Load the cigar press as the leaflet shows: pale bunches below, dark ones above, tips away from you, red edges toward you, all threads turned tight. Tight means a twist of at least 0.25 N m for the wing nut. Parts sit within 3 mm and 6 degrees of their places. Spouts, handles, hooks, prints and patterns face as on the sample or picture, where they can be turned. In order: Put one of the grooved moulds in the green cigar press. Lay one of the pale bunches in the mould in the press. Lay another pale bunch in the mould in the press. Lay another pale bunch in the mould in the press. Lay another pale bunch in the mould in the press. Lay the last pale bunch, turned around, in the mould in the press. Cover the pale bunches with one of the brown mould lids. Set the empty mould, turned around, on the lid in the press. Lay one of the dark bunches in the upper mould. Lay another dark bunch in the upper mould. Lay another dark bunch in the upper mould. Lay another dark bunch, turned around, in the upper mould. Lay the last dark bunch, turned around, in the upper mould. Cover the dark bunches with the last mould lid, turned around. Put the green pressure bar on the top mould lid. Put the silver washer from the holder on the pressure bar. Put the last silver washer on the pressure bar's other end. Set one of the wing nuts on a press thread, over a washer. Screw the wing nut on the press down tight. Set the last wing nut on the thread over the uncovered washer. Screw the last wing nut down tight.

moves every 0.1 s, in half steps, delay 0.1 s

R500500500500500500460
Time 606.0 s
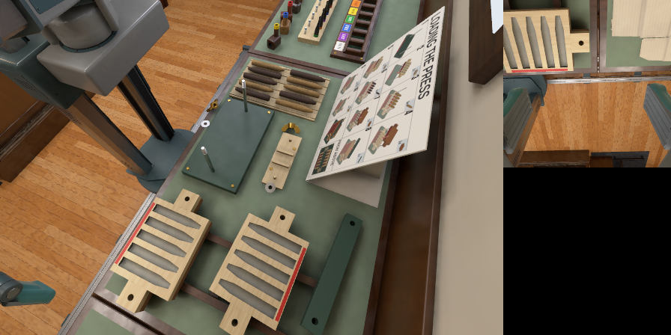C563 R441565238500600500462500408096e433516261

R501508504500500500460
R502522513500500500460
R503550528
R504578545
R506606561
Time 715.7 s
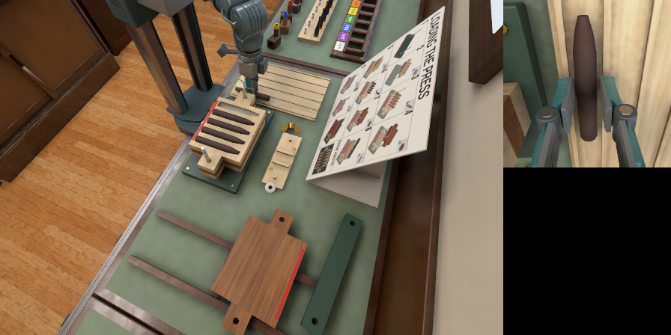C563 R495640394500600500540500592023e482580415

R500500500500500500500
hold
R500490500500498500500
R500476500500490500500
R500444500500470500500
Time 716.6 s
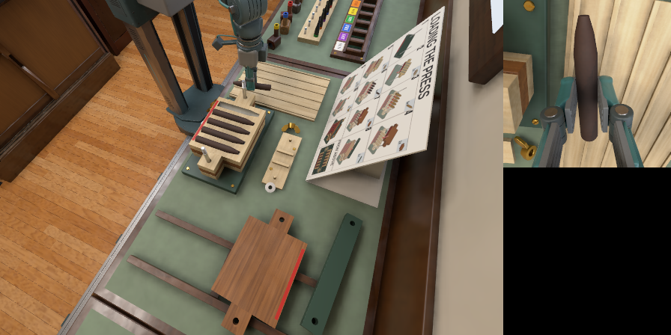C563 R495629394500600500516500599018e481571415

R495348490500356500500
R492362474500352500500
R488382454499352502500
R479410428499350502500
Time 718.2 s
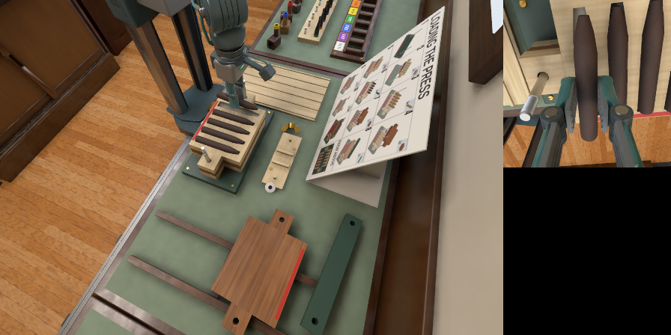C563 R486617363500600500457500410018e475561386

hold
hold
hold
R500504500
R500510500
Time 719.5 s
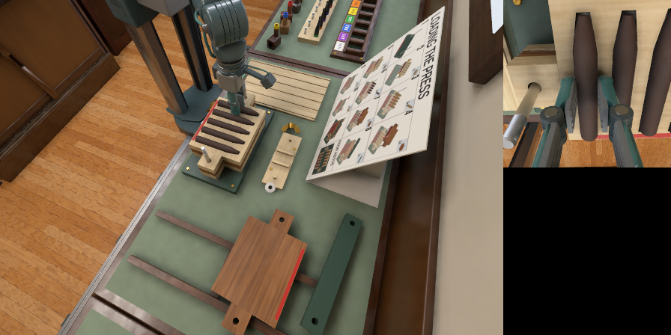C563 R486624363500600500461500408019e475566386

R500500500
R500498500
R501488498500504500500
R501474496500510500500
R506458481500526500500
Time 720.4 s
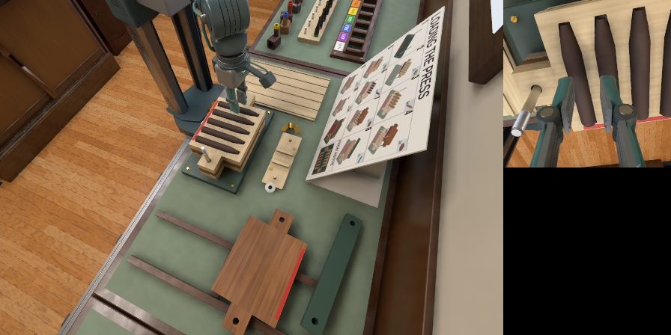C563 R487616358500600500444500417023e477560381

R549520362500582500500
R552530353500584500500
R554536347500586500500
R555536343500586500500
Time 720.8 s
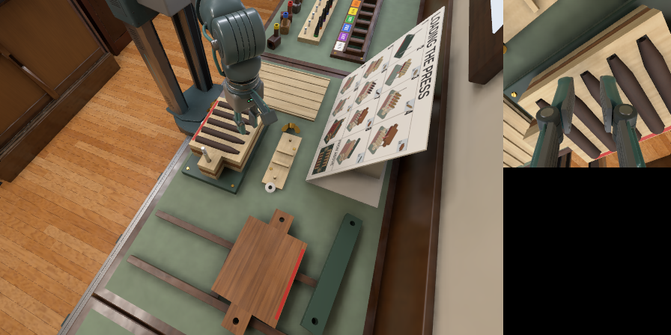C563 R494618339500600500415500447023e484562362

R555538343498586499500
R557538344498586499500
R557538344498586499539
R555536348500584500500
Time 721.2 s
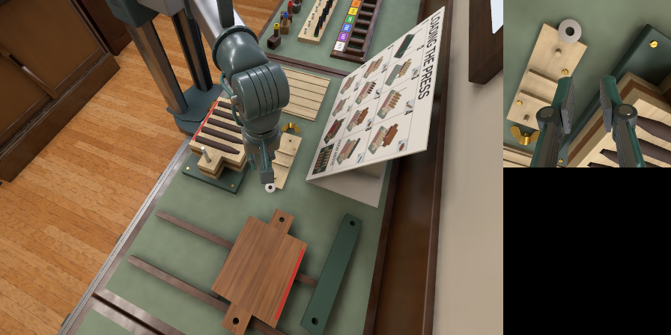C563 R502623314500600500400500491023e492567337

R551534357500580500500
R543528381500566500500
R531522411500550500500
R519512447498530499500
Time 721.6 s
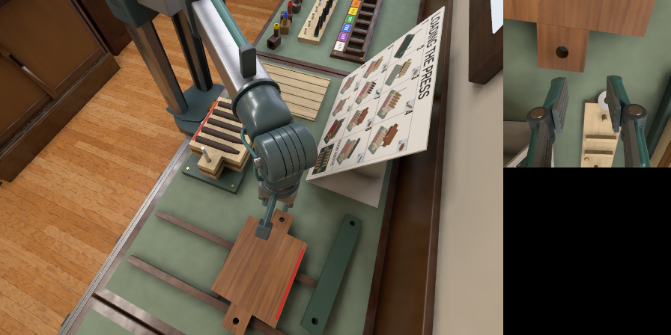C563 R510629292500600500406500533041e501571315

R509506473
hold
hold
hold
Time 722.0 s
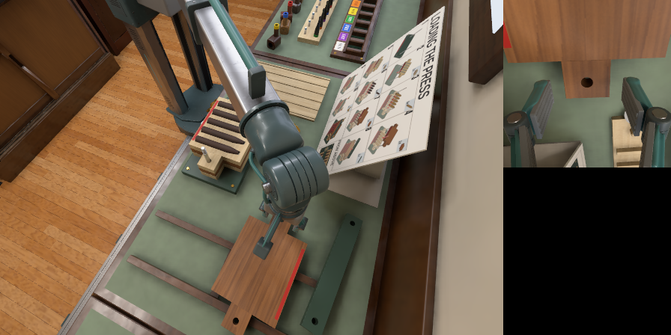C563 R513630285500600500411500545063e503573308

hold
R499504502
R499510502
R499522502502500501500
R502530501
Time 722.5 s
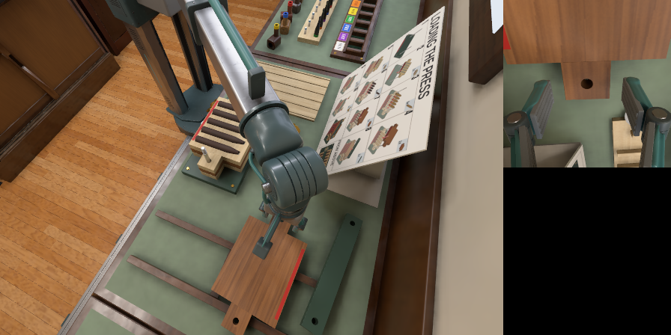C563 R512631285500600500411500546062e503573309

R502538501
R502538501
R500534500
R500526500
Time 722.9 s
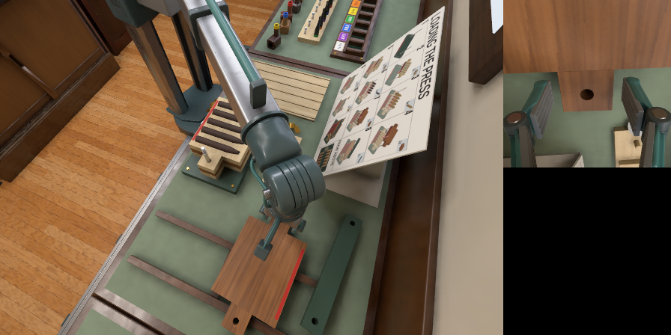C563 R513637285500600500411500546062e503578308

hold
R500508500
hold
R500500500500500500460
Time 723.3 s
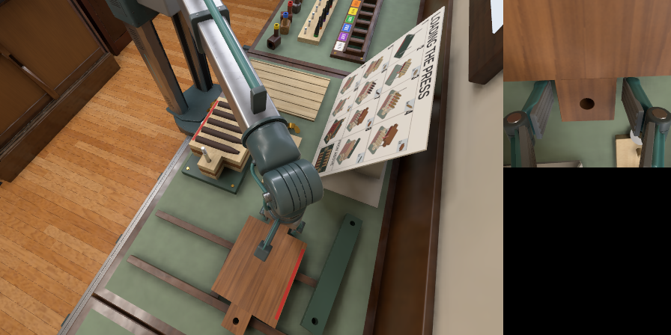C563 R513639285500600500411500546063e503581308

R500500500500500500460
R500500500500500500460
hold
R500500500500500500460
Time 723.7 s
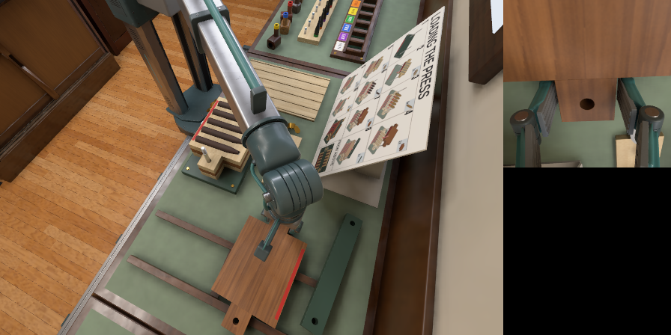C563 R513639285500600500411500546049e503581308

R500500500500500500490
R500500500500500500490
R500500500500500500490
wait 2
R490500499500494500500
R478500497500488500500
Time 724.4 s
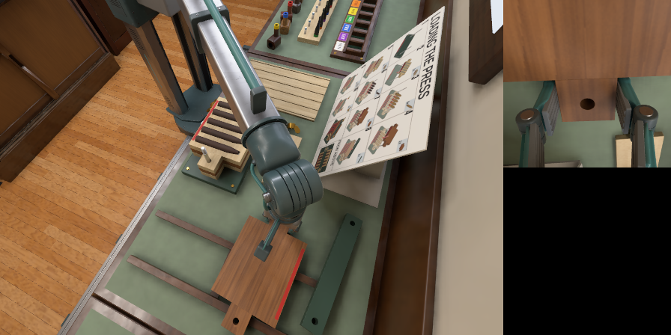C563 R513639285500600500411500546048e503581308

R458500495500474500500
R437500492499464502500
R420500489499456502500
R413500484499452502500
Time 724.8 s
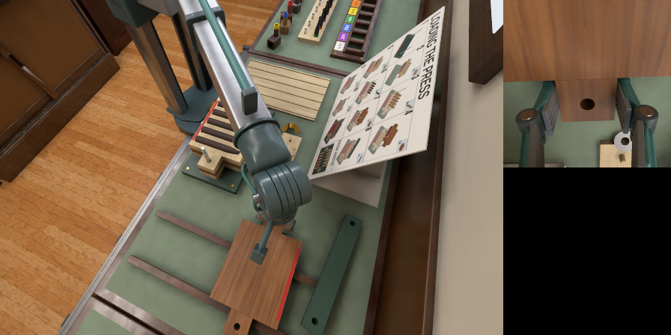C563 R508639285500600501406500535048e498581308

R407500483500450500500
R407500483500448500500
R406498486499446502500
R404498490497444501500
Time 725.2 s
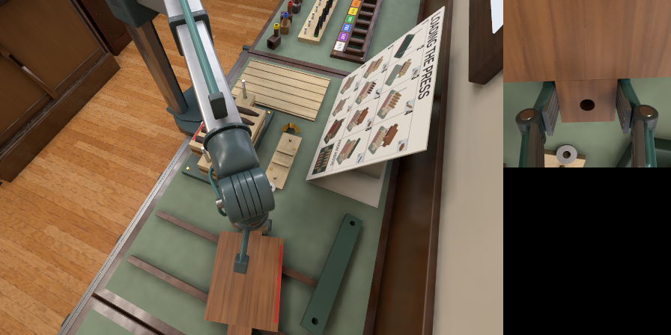C563 R494640282501600501400501509048e486581306

R405498495497440501500
R404498496497438501500
R405498495499436502500
R404498490500434500500
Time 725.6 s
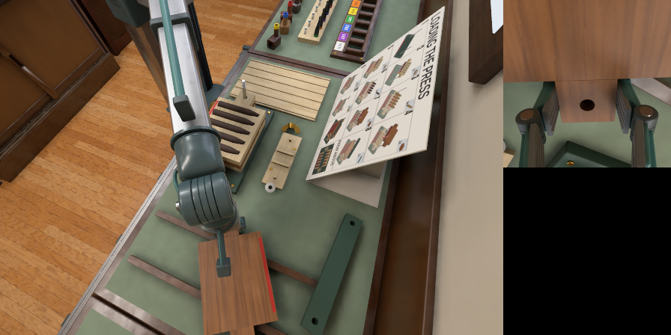C563 R479640281500600501403500477048e473581305

R406498486498432499500
R406498480498430499500
R409498475498428499500
R409498469498426499500
